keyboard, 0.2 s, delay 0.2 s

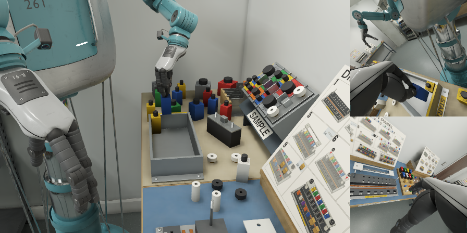R -147 240 302, 0 100 0, 77 0 -64, 96, tips 15 -12 123, 21 106 124, 4 106 125. L -33 362 869, 0 100 0, 41 0 91, 1, tips 15 -36 124, 16 -60 125, 7 -45 62. Base. Camera 512, 0 46 89, 100 1 0

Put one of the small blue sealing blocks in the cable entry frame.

L> a1 f6 w1 x1
